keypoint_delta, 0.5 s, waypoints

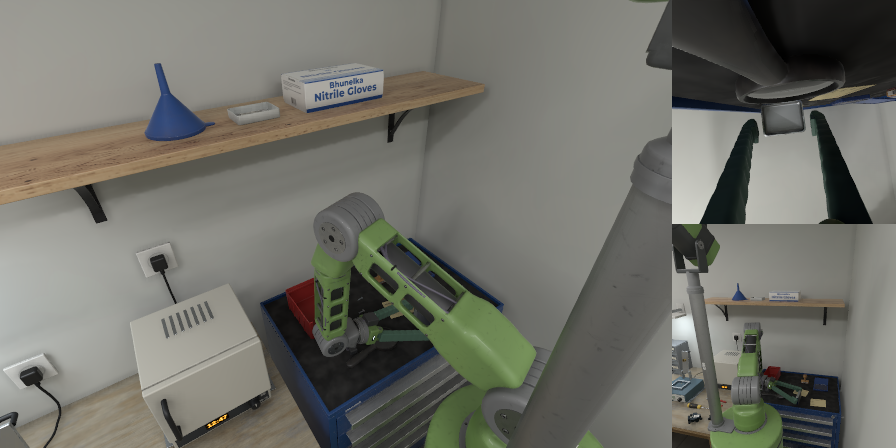R 237 853 750, 87 28 42, -44 0 90, 107. Camera 902, -2 55 83, 100 3 0

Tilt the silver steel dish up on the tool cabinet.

R522460512465579482466578482
